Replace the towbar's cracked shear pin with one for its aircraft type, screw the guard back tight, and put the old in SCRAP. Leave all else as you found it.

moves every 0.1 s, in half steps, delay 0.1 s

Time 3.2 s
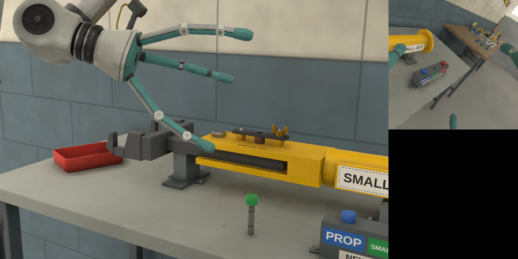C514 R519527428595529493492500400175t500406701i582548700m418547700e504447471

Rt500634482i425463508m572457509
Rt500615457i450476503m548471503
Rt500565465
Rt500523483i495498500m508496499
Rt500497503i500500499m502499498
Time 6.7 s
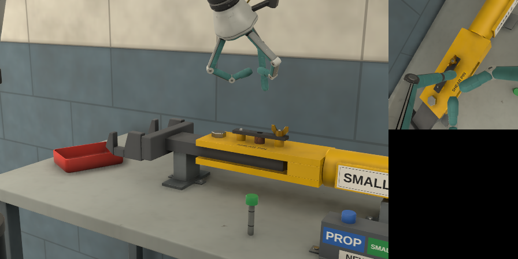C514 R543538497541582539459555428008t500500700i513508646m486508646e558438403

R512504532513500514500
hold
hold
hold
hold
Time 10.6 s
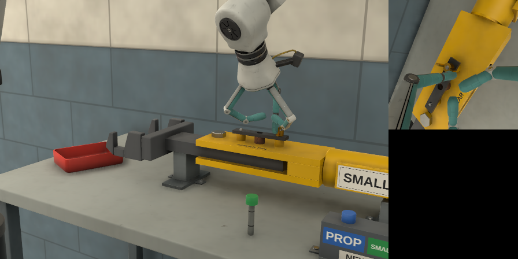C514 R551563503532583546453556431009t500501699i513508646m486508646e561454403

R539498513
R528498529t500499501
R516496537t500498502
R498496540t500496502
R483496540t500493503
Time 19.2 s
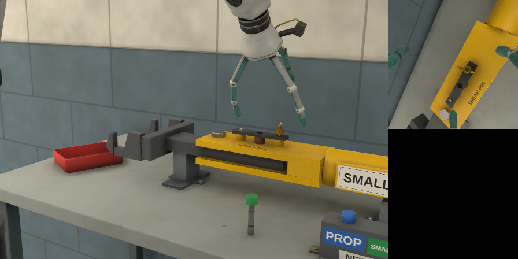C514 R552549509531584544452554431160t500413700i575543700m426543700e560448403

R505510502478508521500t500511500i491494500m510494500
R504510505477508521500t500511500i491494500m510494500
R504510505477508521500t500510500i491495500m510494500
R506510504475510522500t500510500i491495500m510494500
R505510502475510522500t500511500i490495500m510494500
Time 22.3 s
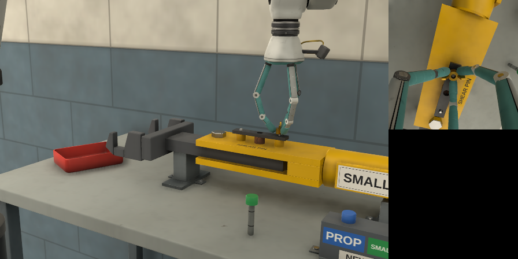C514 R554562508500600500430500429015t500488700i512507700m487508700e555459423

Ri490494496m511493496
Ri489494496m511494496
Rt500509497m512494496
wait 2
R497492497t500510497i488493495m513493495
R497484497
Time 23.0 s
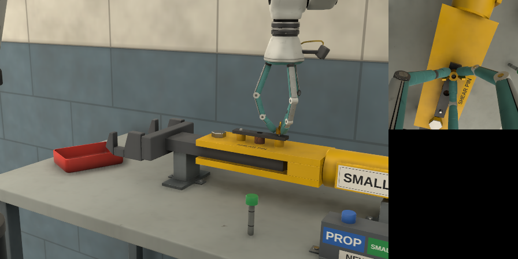C514 R554562508500600500430500429013t500489699i511507699m488507699e555459423

R499474498e500488500
R503468497m514493495e500484500
R521472493i487492495
R543482489
R570494484t500510497i486492495m514492495
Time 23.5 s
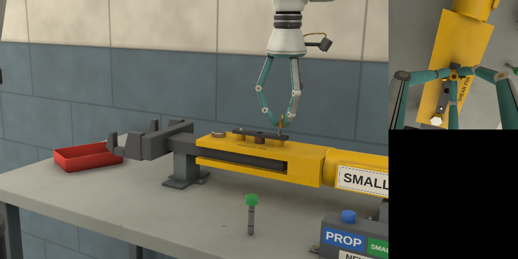C514 R556558507500600500430500429013t500489699i511507699m488507699e555457422

R583508480m514492494
R577524481i485492494m515492494
R562536486t500511496
R537548490
R517550494
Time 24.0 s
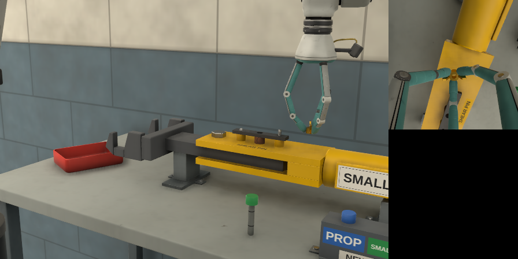C514 R571562504500600500430500429012t500489699i511507699m488507699e556460420

R504542498
R498528501
R496514500
hold
hold
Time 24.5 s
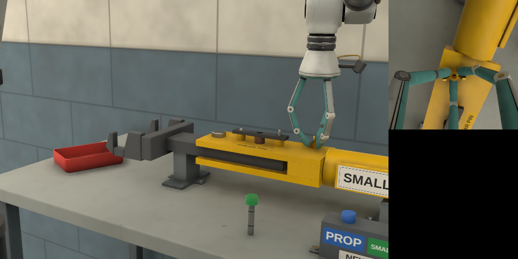C514 R573570504500600500430500429012t500490699i511507699m488507699e556465421

hold
R497498499t500507498i489494496m511494496
Rt500502499i496498499m504498499
Rt500499500i501500500m499500500
Rt500499500i501501500m499501500
Rt500499500i501501500m499501500
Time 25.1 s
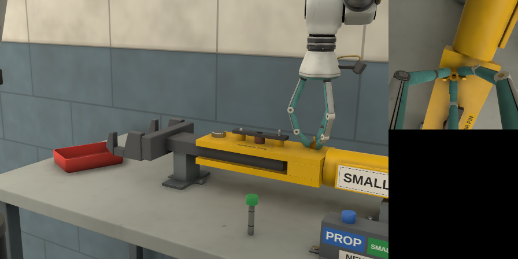C514 R573570504500600500430500429015t500488699i512507700m487508700e556465421

Rt500498500i502501500m498501500
Rt500493500i505503500m495502500
Rt500493500
Rm498501500
hold
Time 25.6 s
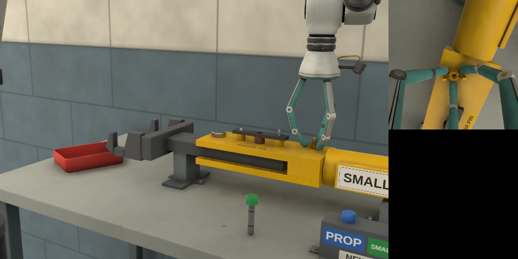C514 R573570504500600500430500429026t500482699i517510700m483510700e556465421

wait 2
R497480499t500494500i504502500m495503500
R496462500t500490500i508505500m491505500
R487442501500498500500t500491500
R472434506500496500500
R441444515500488500500
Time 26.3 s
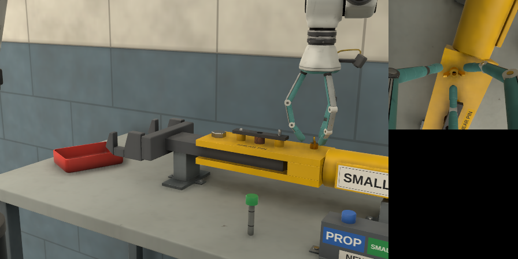C514 R573565504500600500430500429045t500471699i525515700m475515700e556463420

R408462525500480500500
R381478533500474500500e486482533
R371488535498472501500e481486541
R382492531498476501500e480486539
R404496525500480500500e483492531
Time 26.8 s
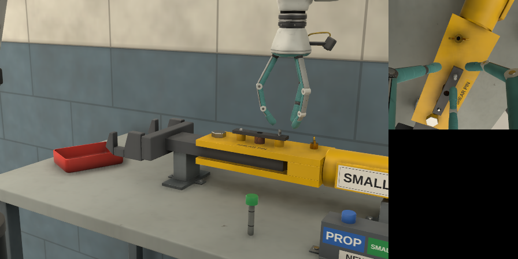C514 R555558509500600500440500420048t500470699i526515700m474515700e555457424

R438496514e490502522
R468498506e496506511
hold
hold
hold
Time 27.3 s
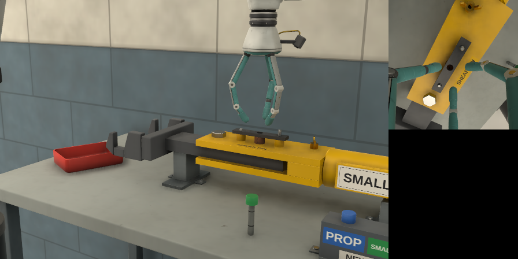C514 R543558512500600500447500415048t500470699i526515700m474515700e552456428

hold
R497510499500498500500t500501500i497498499m503498499
R496526502t500506499i492495498m508495498
R496538502t500501500i498499500m502499500
R496540502t500505499i494496499m506497499
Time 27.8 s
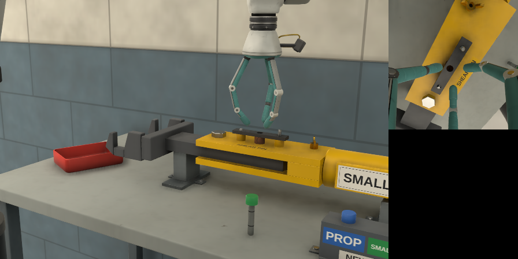C514 R543560512500600500448500415038t500473699i521512699m478512698e552457428

R497532499t500498501i503502501m497502501
R497522499
Rt500498501
Ri502501500
hold
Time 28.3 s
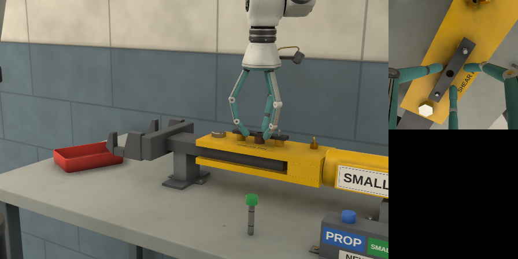C514 R543566512500600500448500414042t500472700i523514699m476514699e552461430

Rt500503500i498498500m502499500
Rt500505500i496497500m504498500
Rt500505500
Rt500505500i496498500m504498500
Rt500506500i496498500m504497500
Rt500501500i496498500m504497500
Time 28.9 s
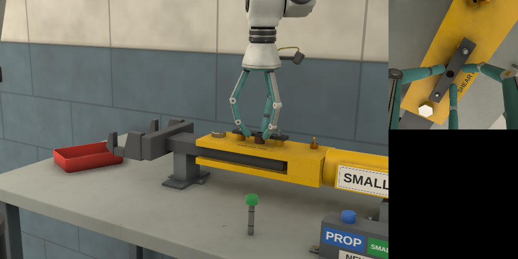C514 R543566512500600500448500414033t500477700i520512699m480512699e552461430

Ri496497500m500499500
Ri496496500m499500500
Ri495496500
Ri495496500
Rt500501499i494496499
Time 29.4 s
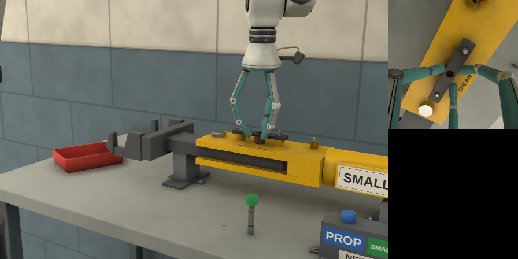C514 R543566512500600500448500414030t500477700i515510700m481511700e552461430

Rt500506498i495496497m505497498
Rt500511497i492493496m511494497
Rt500512497i492492496m511493497
Ri493492497m506494498
Rt500510498i494491497m501495499
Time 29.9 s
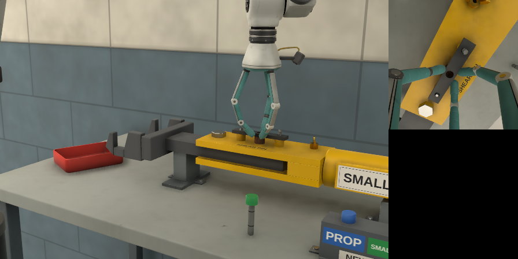C514 R543566512500600500448500414022t500478699i511509699m488509698e552461430

Ri495490497m500495499
Rt500510497m500494499
hold
Ri496490497
hold
R496494500i497490497m500494499
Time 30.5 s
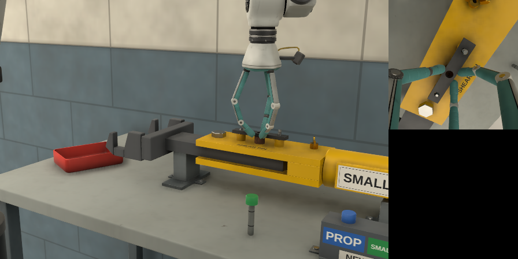C514 R543566512500600500448500414022t500478699i511509699m487509698e552461430

R496490500
R496482500
R497474499
R497470499
R497466499i498490498m499494499
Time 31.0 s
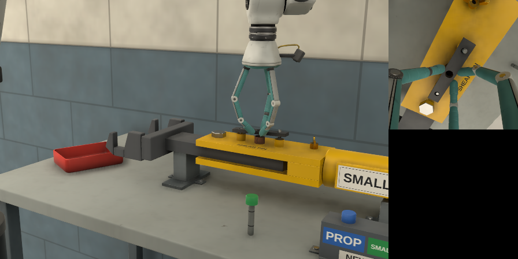C514 R543565512500600500448500414022t500477700i511508698m487509698e552460429

R496468500
R496472500
R497480497
hold
R497494499
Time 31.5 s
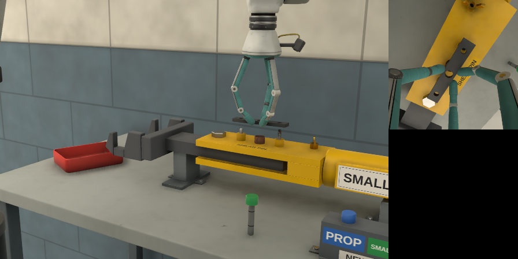C514 R543559512500600500448500414022t500477700i511508698m487508698e552457428

hold
hold
hold
R507496486
R519496470
R540496447
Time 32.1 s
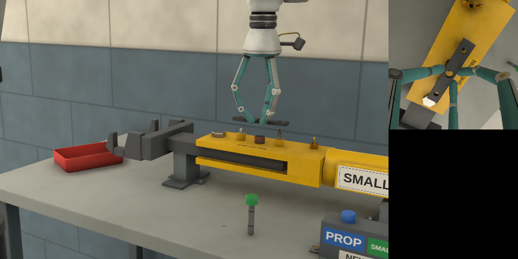C514 R543559512500600500448500414022t500477700i511508698m487508698e552457428

R554498430
R560500423
R558506424e527502427
R545520438e518510448
R531536456e511516466
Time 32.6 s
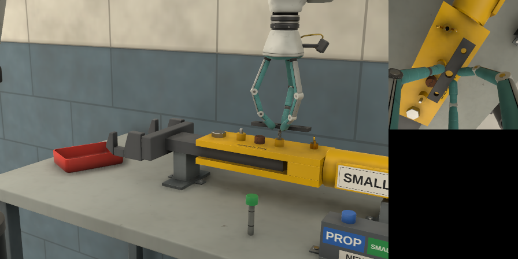C514 R554559499500600500448500414022t500477700i511508698m487508698e558457415

R515548476e505524487
R506550489e502526499
R500540496e500522504
R497528499
hold
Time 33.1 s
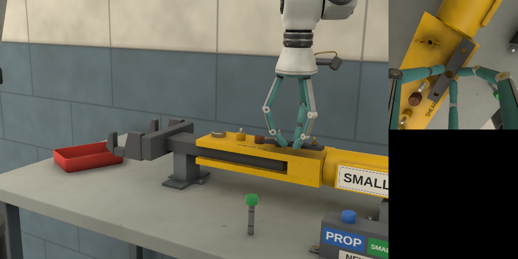C514 R558568494500600500448500414022t500477700i511508698m487508698e559460411

hold
hold
hold
R497498499t500506499i499496500m499497500
Rt500501500i500500501m500500501
Rt500499500i501500500m499500500
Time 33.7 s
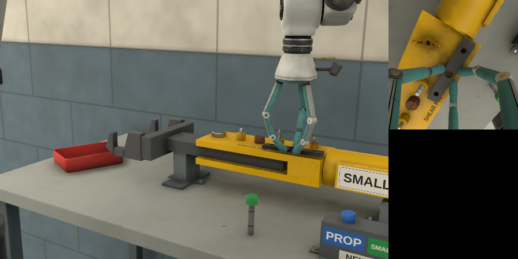C514 R558570494500600500448500414023t500477700i511508699m487508698e559461412

Rt500498500i502500500m498500500
Rt500498500i503500499m497501499
Rt500497500i503501500m497501500
Rt500495500i504501499m497502500
Rm498501500
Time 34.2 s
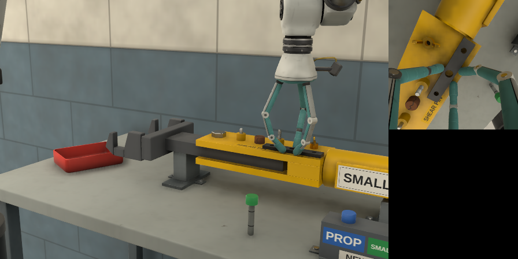C514 R558570494500600500448500414028t500474700i513510699m484510698e559461412

Rt500496500i501501500
hold
hold
hold
R496484500t500497500i507503501m495502501
R496470500i508503501m494503501
